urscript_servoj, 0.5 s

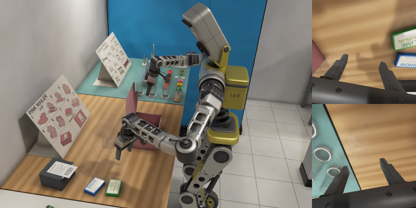R joints 39 57 -44 119 59 -94 47, 416 -265 120, 21 0 -98, 0 100 0, 70. L joints 35 68 -40 109 72 -81 3, 425 340 111, 18 -10 -98, 47 88 0, 70. Torso joints 443. Base. Camera 122 1460 1099, 12 -84 -52, -99 -16 3
servoj([0.6796, 0.9991, -0.7613, 2.0759, 1.0244, -1.6346, 0.8207]) # right
rq_move(94) # right
servoj([0.6106, 1.1940, -0.6949, 1.8996, 1.2513, -1.4151, 0.0610]) # left
rq_move(93) # left
set_torso([0.443])
set_base([0.000, 0.000, 0.0000])

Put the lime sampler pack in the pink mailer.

servoj([0.6462, 1.2307, -0.6760, 1.4864, 1.4830, -1.4398, -1.0610]) # left
